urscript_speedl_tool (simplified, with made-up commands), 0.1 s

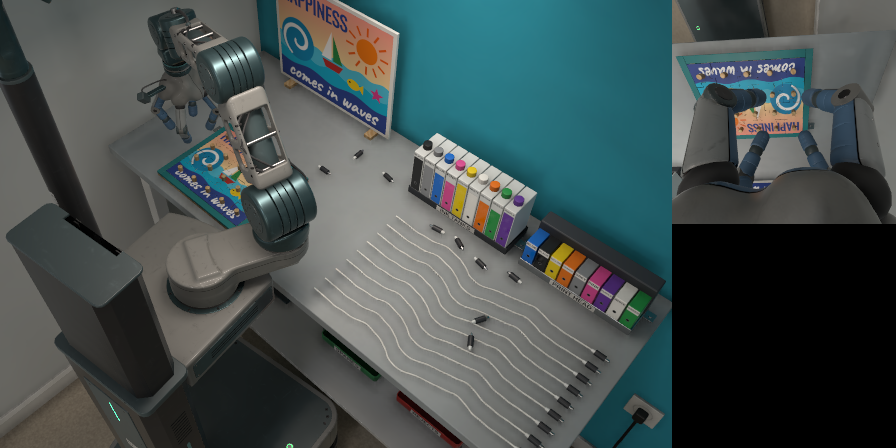R -335 1110 1209, 0 100 0, 2 0 100, 69, tips 0 -44 158, 44 0 158, 0 44 158, -45 0 158. Base. Camera 1270, 0 77 63, 100 -1 0

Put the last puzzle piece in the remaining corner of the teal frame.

halt
